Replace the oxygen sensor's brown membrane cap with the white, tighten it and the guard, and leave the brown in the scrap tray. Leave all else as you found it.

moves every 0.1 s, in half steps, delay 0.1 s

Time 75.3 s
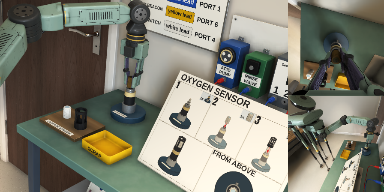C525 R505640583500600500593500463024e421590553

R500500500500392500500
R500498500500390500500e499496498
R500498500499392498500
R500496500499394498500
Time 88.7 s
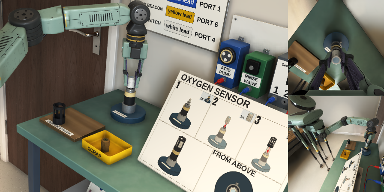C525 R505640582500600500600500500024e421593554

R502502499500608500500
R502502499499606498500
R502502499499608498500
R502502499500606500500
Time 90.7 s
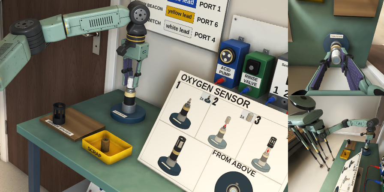C525 R506640583500600500425500566024e422601556

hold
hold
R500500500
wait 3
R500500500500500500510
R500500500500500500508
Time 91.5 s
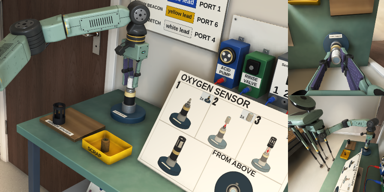C525 R506640583500600500428500569024e422602556

hold
hold
R500498500500484500500e497486497
R499500498500444500500e496474495
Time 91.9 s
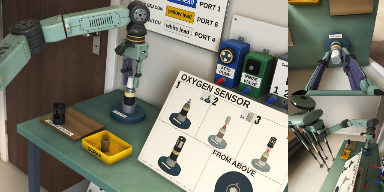C525 R506641583500600500427500568032e422602556

R499502498500410500500
R499502498500396500500
R500500500500392500500
R500500500500394500500
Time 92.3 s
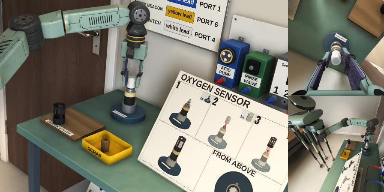C525 R506641582500600500401500510032e421597556

R498500501500394500500
R498500501500394500500
R500500500499396498500
R500500500500394500500
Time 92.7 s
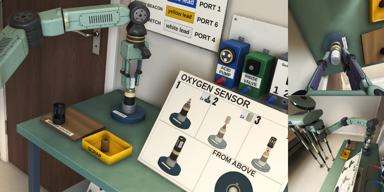C525 R505641582500600500422500438032e421595555

R500500500500394500500
R501500502500392500500
R500500500500392500500
R500498500500392500500
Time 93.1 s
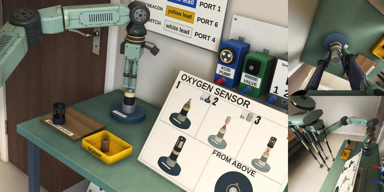C525 R506641583500600500490500401032e421592554

R500498500500396500500
R500500500500396500500
R500502500500394500500
R500500500500394500500
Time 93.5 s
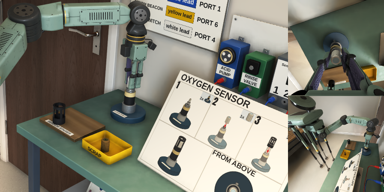C525 R505641583500600500562500422032e421589553

R500498500500394500500
R500498500500394500500e500494497
R500500500500394500500
R500502500500394500500e498510504
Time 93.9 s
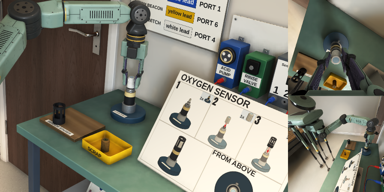C525 R506640582500600500599500489032e421586552

R500500500500394500500
R500500500500394500500
R500498500500396500500e500506503
R500498500500394500500
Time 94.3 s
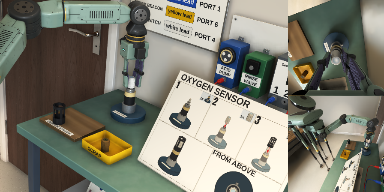C525 R505640583500600500579500561032e421586552

R500502503500408500500
R500500500500448500500
hold
hold
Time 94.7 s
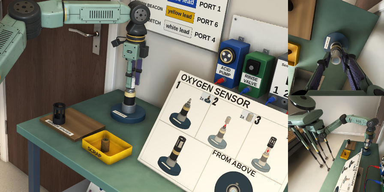C525 R506640582500600500538500593032e421586552

R498500501500500500468
hold
R500500500
hold
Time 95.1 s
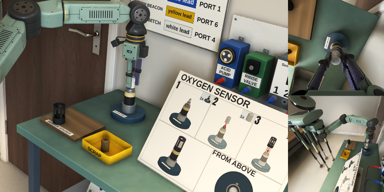C525 R505640583500600500538500593025e421586552

hold
hold
hold
hold
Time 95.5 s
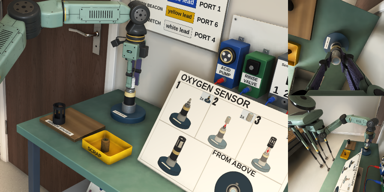C525 R505640583500600500538500593024e421586552

R501500502500518500500
R501500502500558500500
R502500499500590500500
R502500499500604500500
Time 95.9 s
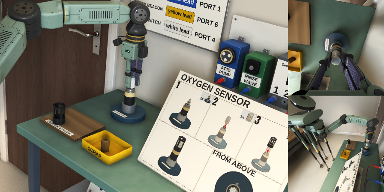C525 R505640583500600500561500579024e421587552

R502500499500606500500
R500500500500608500500
R502500499500608500500
R502500499500608500500
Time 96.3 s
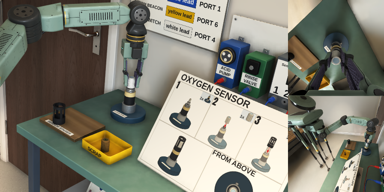C525 R505640583500600500599500514024e421590553

R502500499500608500500
R499500498500608500500
R499500498500606500500
R499500498500604500500
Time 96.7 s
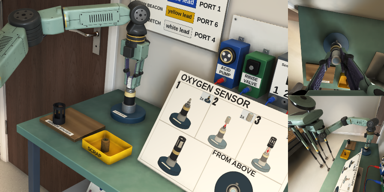C525 R506641583500600500579500439024e421593554

R499500498500606500500
R499500498500608500500
R499500498500606500500
R499500498500606500500
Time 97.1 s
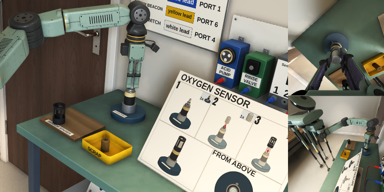C525 R506641583500600500513500401024e421596555

R497500500500606500500
R497500500500606500500
R497500500500604500500
R498500501500606500500
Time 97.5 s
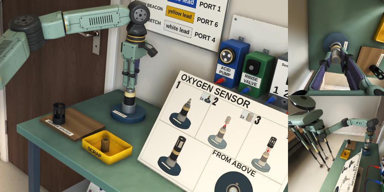C525 R506641583500600500440500420024e421598556

R498500501500608500500
R498500501500604500500
R498500501500604500500e495490497
R498500501500606500500
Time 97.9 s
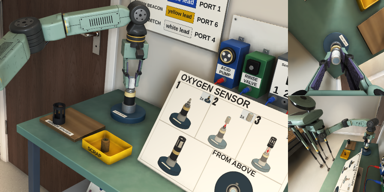C525 R506641582500600500401500486024e422600556

R498500501500606500500
R498500501500606500500
R500500503500590500500
R500500503500550500500
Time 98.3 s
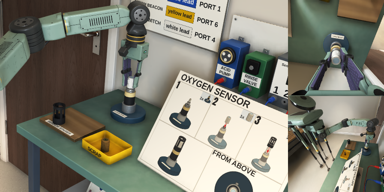C525 R505641582500600500419500559024e422600556

hold
hold
R500500500500500500500
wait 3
R500500500500500500510
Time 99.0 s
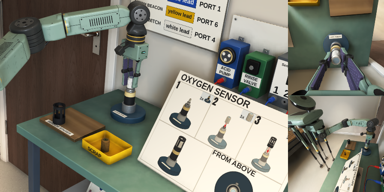C525 R505641582500600500428500570024e422600556

R500500500500500500508
hold
hold
hold
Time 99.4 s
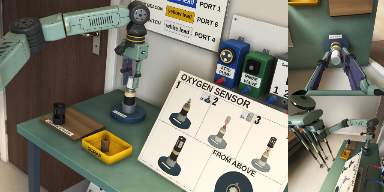C525 R505641582500600500428500570032e422600556

R500500500500472500500
R501500502500428500500
R501500502500402500500
R500500500500394500500
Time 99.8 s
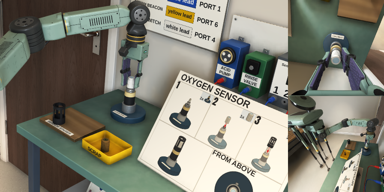C525 R506641583500600500410500543032e422600556

R498500501500392500500
R500500500502394499500
R500500500500394500500
R500500500500394500500
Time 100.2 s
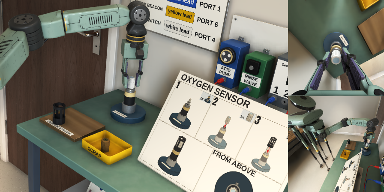C525 R506641583500600500406500466032e421597556

R500500500500394500500
R500500500500394500500
R500500500500396500500
R500500500500394500500
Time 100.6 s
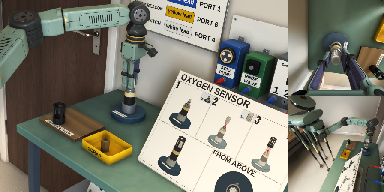C525 R506641583500600500456500410032e421595555

R500500500500392500500
R500500500500392500500
R500500500500392500500
R500500500500394500500
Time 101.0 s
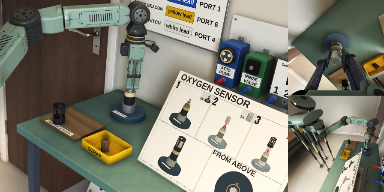C525 R506641583500600500534500406032e421592554

R500498500500396500500
R500500500500396500500
R500500500500392500500
R500500500500392500500
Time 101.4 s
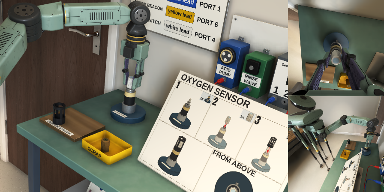C525 R506641583500600500590500456032e421589553

R500500500500394500500e499496498
R500500500500394500500e497506503
R500500500500394500500
R500500500500394500500
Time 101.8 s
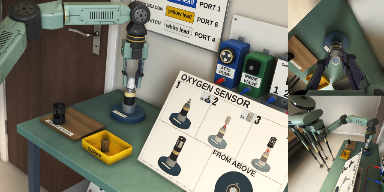C525 R506641583500600500594500533032e421588552

R500500500500394500500e498506501
R500500500500392500500
R498500501500420500500
R500498500500464500500
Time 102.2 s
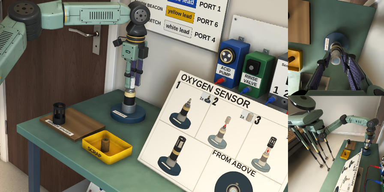C525 R506641583500600500546500589032e421588552

hold
R500502500500500500468
R500500500
hold
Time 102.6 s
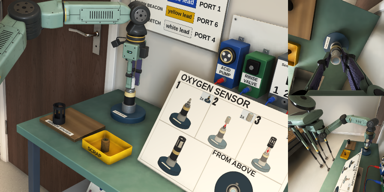C525 R505641583500600500538500592029e421587552

hold
hold
hold
hold
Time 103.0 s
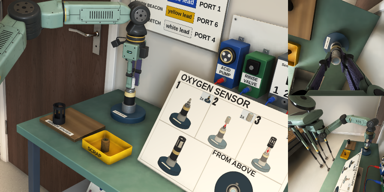C525 R505641583500600500538500592024e421587552

R500500500500526500500
R500500500500568500500
R500500500500598500500
R500500500500606500500
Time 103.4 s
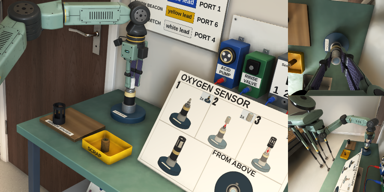C525 R505641583500600500565500576024e421588552

R500500500500608500500
R500500500500606500500
R500500500500606500500
R500500500500608500500
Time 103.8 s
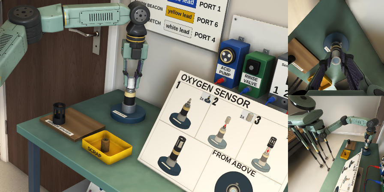C525 R505641583500600500600500508024e421591554

R500500500500608500500
R500500500500606500500
R500500500500604500500
R500500500500606500500
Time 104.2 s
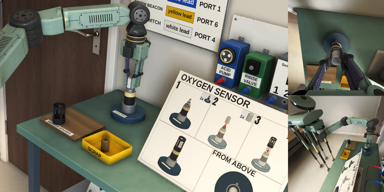C525 R506641583500600500576500435024e421594555

R500500500500606500500
R500500500500608500500
R500500500500608500500
R500500500500606500500
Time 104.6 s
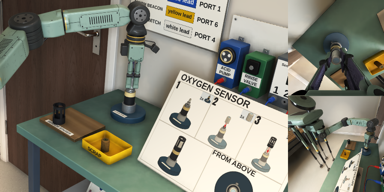C525 R506641583500600500508500400024e421597555

R500500500500608500500
R500500500500608500500
R500500500500604500500
R500500500500606500500
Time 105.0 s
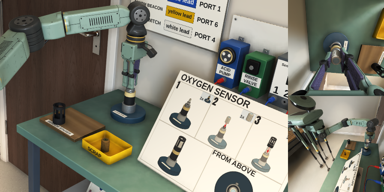C525 R506641583500600500435500424024e421599556

R498500501500606500500
R498500501500608500500
R498500501500604500500e499492498
R500500500500608500500
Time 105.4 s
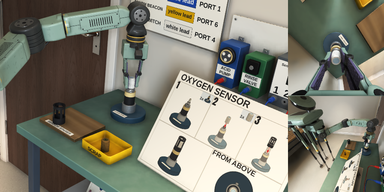C525 R506641583500600500400500492024e422600556

R500500500500606500500
R500500500500604500500
R498500501500580500500
R498500501500538500500
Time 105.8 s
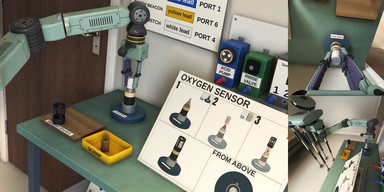C525 R506641582500600500422500563024e422600556

hold
hold
R500500500500500500510
R500500500500500500508
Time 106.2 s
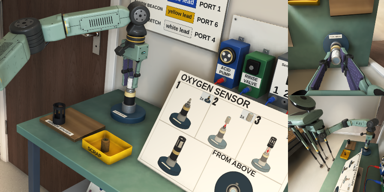C525 R506641583500600500428500569024e422601556

hold
hold
R500500500500490500500
R500500500500452500500
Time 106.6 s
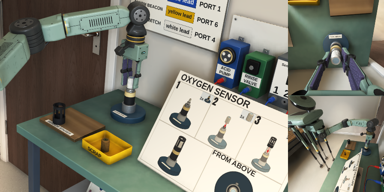C525 R505641583500600500427500569032e422601556

R500500500500414500500
R500498500500396500500
R500500500500396500500
R500500500500394500500
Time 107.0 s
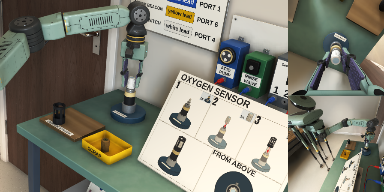C525 R505641583500600500401500514032e421599556

R500500500500396500500
R500500500500394500500
R500500500500394500500
R500500500500392500500
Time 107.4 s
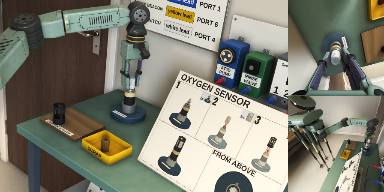C525 R505641583500600500420500440032e421597555

R500498500500394500500
R500500500500396500500
R500500500500396500500
R500500500500394500500
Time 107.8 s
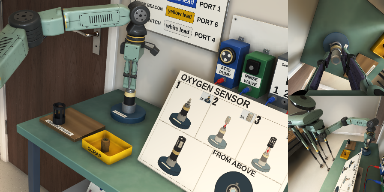C525 R505641583500600500484500401032e421595555

R500500500500392500500
R500500500500396500500
R500500500500394500500
R500498500500394500500
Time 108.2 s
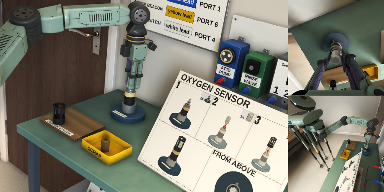C525 R505641583500600500558500419032e421592554

R500500500500392500500
R500500500500392500500
R500500500500394500500
R500500500500396500500e500498500
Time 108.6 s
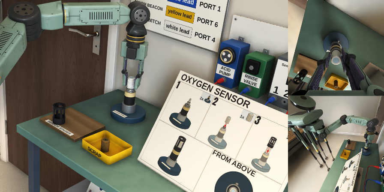C525 R506641583500600500599500485032e421588553

R500500500500396500500
R500500500500396500500
R500500500500394500500e501504502
R500498500500392500500
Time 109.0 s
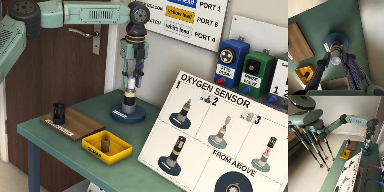C525 R505641583500600500581500558032e421586552

R500502500500404500500e500502500
R500500500500442500500
hold
hold
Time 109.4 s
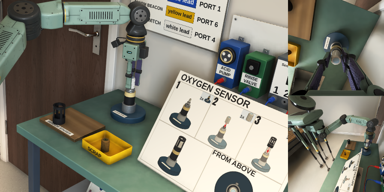C525 R505641583500600500538500593032e421587552

R500500500500500500468
hold
hold
hold
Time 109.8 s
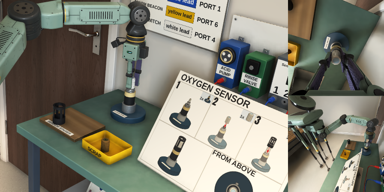C525 R505641583500600500538500593025e421587552

hold
hold
hold
hold
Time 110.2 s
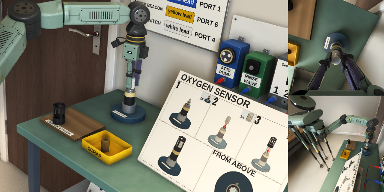C525 R505641583500600500538500593024e421587552

R501500502500510500500
R500500500500548500500
R500500500500586500500
R500500500500604500500
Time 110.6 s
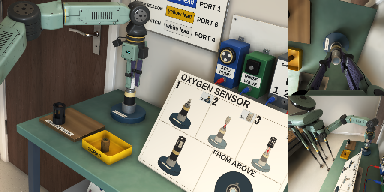C525 R505641583500600500558500582024e421588552

R500500500500606500500
R501500502500606500500
R500500500500608500500
R500500500500606500500
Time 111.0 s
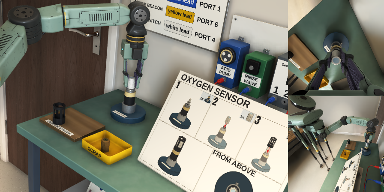C525 R505641583500600500599500517024e421591554

R500500500500606500500
R500500500500606500500
R500500500500606500500
R500500500500606500500
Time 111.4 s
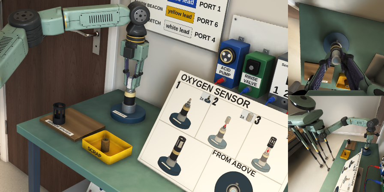C525 R505641583500600500582500443024e421594555

R500500500500606500500
R500500500500606500500
R500500500500606500500
R500500500500606500500
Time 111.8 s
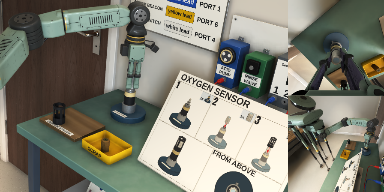C525 R506641583500600500517500401024e421597555

R500500500500606500500
R500500500500606500500
R500500500500604500500
R500500500500608500500
